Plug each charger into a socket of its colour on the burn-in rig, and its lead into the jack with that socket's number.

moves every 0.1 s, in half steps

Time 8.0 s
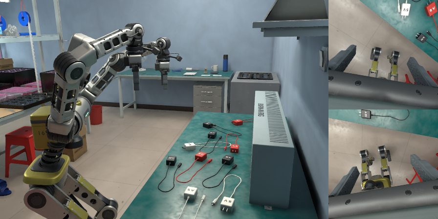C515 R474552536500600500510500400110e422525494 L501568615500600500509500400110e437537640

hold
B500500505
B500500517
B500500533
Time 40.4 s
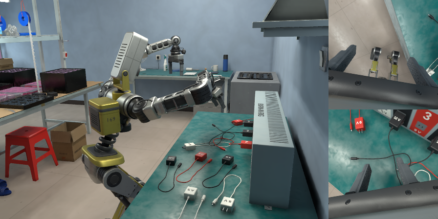C515 R580604645548584527548500412054e542565560 L519568718500600500557500418110e451537709

R423472475498478502500
R439476478
R461486485
R482494493
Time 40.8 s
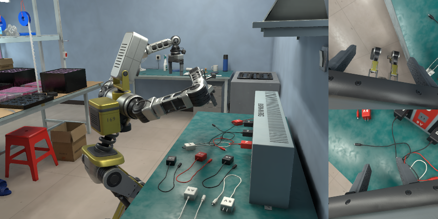C515 R566599640545584531557500418054e539565553 L519568718500600500557500418110e451537709

hold
hold
B500500499
B500500492
B500500479
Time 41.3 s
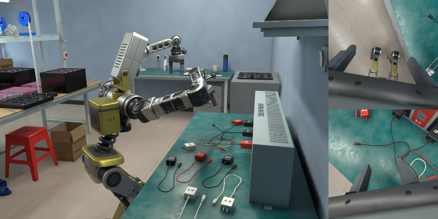C515 R567599638545584530555500417054e538565552 L520568716500600500555500417110e452537709

L502500498 B500500464
R502500498 B500500450
B500500440
R500500498 L500500498 B500500433
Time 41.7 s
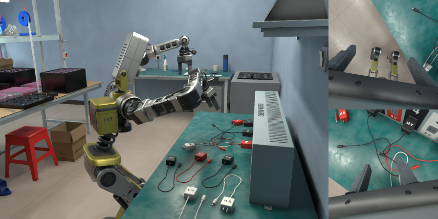C515 R568599617549584522541500409054e527565538 L534568701500600500541500409110e464537705

L500500498 B500500429
R500500498 B500500429
B500500433
B500500441
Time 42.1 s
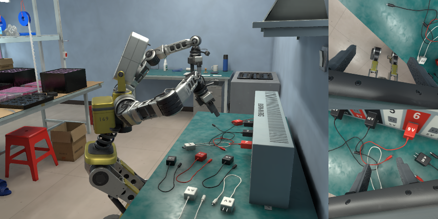C515 R564599588553584511521500402054e507566519 L549568678500600500521500402110e481537697

B500500451
R500500502 B500500464
L500500502 B500500478
R500500504
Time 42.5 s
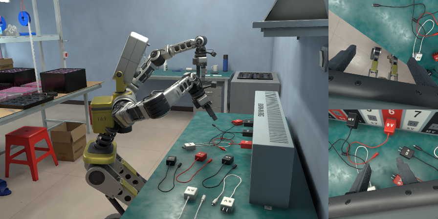C515 R560599576554584506512500401054e495566512 L554568667500600500512500401110e490537691

L500500504
hold
hold
hold
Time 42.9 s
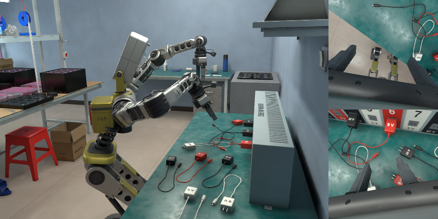C515 R560599577554584506512500401054e495565512 L554568668500600500512500401110e490537691

R501488482500500500507
R502478460500502500500
R503482432500512500500
R505496408500526500500
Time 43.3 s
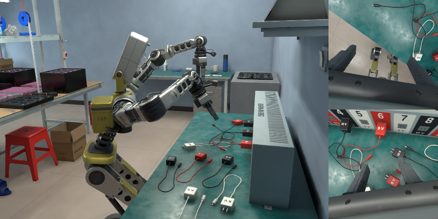C515 R560596569554584504508500400061e491568508 L553568668500600500512500401110e490537691

R506508394500544500500
R504516390500558502500e475516481
R502520390500566502500e482512487
R502522388500574502500e490510492
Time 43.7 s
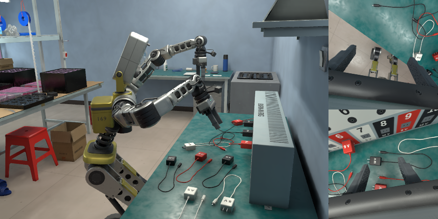C515 R561599545551585483468500405061e486572504 L553568668500600500512500401110e490537691

R500526388500580502500e498504498
R498528394500582502500
R496530398500582502500
R496532398500582502500
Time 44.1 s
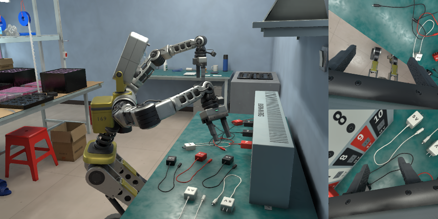C515 R561605521530586458419500441061e486573504 L553568668500600500512500401110e490537691

R496536400500580500500
R494538402502578500500
R494542404502572500500e518504509
R496544406500566500500e522500513
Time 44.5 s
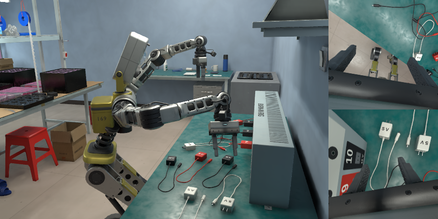C515 R559614497499587450400500502061e490575505 L554568668500600500512500401110e490537691

R495548410500556500500
R497552416500544498500
R499554428500524498500
R500552444
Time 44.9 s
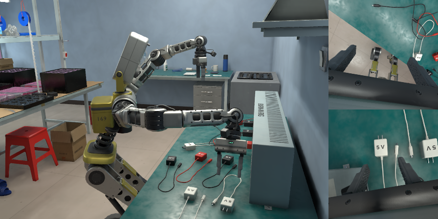C515 R558626479485587452404500530061e494578507 L554568668500600500512500401110e490537691

R500546460
R499536474
R500520488500500500500
hold
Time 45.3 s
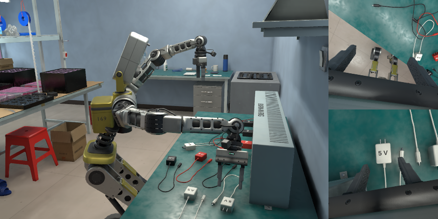C515 R558632475485587452404500529061e494581507 L554568668500600500512500401110e490537691

hold
hold
R496518492
R493534482
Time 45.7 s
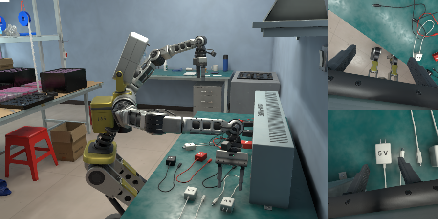C515 R558635474485587452404500529061e494581507 L554568668500600500512500401110e490537691

R491542476
R493542478
R493538482
R495530484
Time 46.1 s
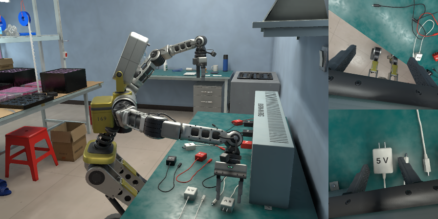C515 R556643469485587452404500529061e494585506 L554568668500600500512500401110e490537691

R496518490
R498508496500500500460
R500502498500500500460
R500500500500500500460
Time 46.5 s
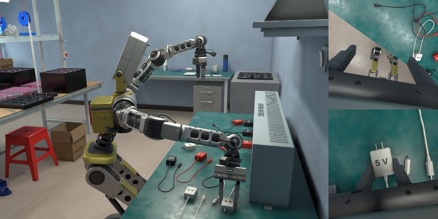C515 R556645468485587452404500529039e494586506 L554568668500600500512500401110e490537691

R500502500500500500490
R500502500500500500490
R500502500500500500490
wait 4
R503480514
R507458534500498500500e496480500
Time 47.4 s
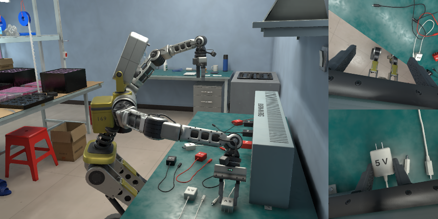C515 R556644469485587452404500529039e493585506 L554568668500600500512500401110e490537691

R512444560500494500500e496472502
R515442581500486500500
R517446593500476500500
R518452599500468500500
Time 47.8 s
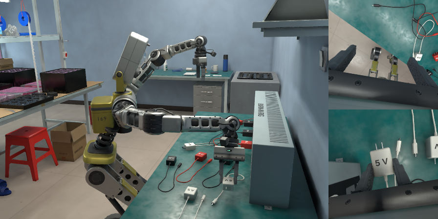C515 R559631485491586451402501519039e492580505 L554568668500600500512500401110e490537691

R518460605500462502500
R520466607500458502500e506480508
R522472609502454500500e512478512
R524476611502450500500e513478515
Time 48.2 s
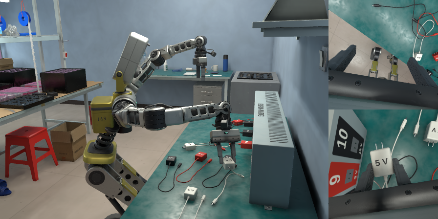C515 R563624509507586450401500487039e493576507 L554568668500600500512500401110e490537691

R524480611500448500500
R522484613500446500500
R524486613502446500500
R524490615502446500500
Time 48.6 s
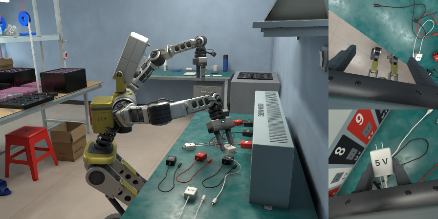C515 R568620533526586457414500449039e498573512 L554568668500600500512500401110e490537691

R526494615500446500500e531482533
R526496615500448500500e533480537
R526500615500450500500e538488543
R530504615500454500500e540492548
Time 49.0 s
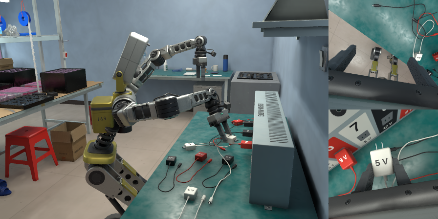C515 R574619559540586470441500420039e506569520 L553568668500600500512500401110e490537691

R534510611502458500500e542494554
R538514610502462500500e542496560
R544526602500470500500
R553534592500478500500
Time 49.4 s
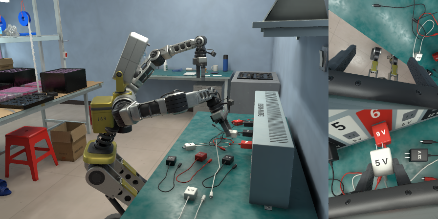C515 R582622583547587482465499406039e516569533 L553568668500600500512500401110e490537691

R560540566502488498500
R561540540502496498500
R554536514
R542528500
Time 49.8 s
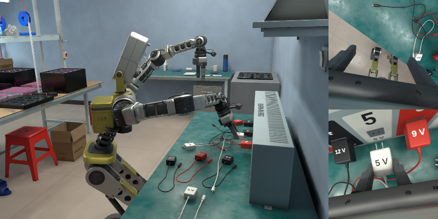C515 R595631593547587486471500404039e523575546 L554568668500600500512500401110e490537691

R524514493
hold
hold
R500500500
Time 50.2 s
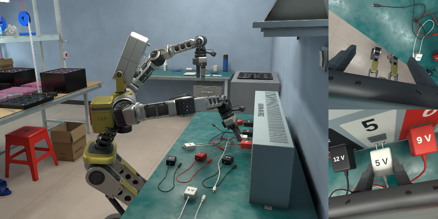C515 R598633592548587486471500404039e523577547 L554568668500600500512500401110e490537691

hold
hold
hold
R506500498
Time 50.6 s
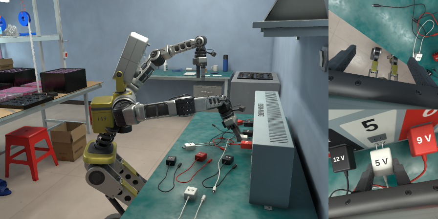C515 R598633592548587486471500404039e523577547 L554568668500600500512500401110e490537691

R512498496
R514498497
R514500497
R516500495
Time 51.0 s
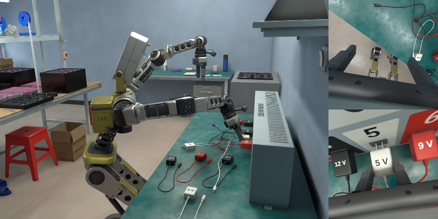C515 R601633592548587486471500404039e524577548 L554568668500600500512500401110e490537691

R520500493
R524500491e504500512
R526500491e503496514
R530500489e504502512
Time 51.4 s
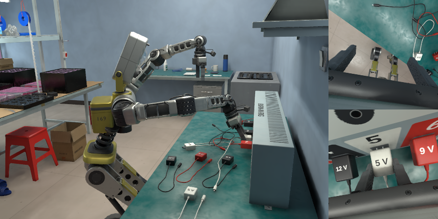C515 R602633591546588486470500404039e525577551 L553568668500600500512500401110e490537691

R537502487
R535502487
R526502489
R512502494
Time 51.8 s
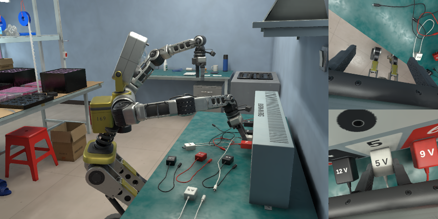C515 R604633591545588486471499404039e525578552 L553568668500600500512500401110e490537691

R498502498
R496500500
R496500500
hold
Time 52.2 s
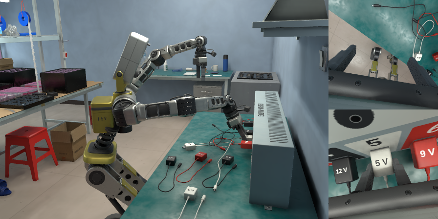C515 R604633591548587486471500404039e525577550 L554568668500600500512500401110e490537691

hold
R496500500500500500515
hold
hold
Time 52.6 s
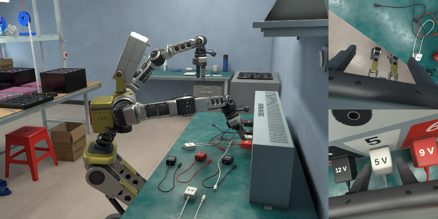C515 R603633591548586486471500404054e524577550 L553568668500600500512500401110e490537691

hold
R498496502
R488480502
R476462501
R460444492498496500500
